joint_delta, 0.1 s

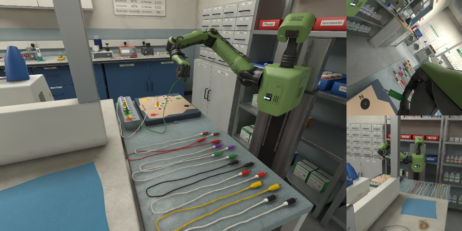R joints -11 128 89 68 71, 472 -328 161, 32 17 -93, 3 98 19, 0, tips 18 37 106, 19 53 108, 7 45 63, -10 44 56. Torso joints 466. Base. Camera 1073 334 411, -57 -69 -45, -77 63 1

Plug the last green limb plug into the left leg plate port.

R501472473555414500t501507497i501494497m500500500r500500500 B500500500
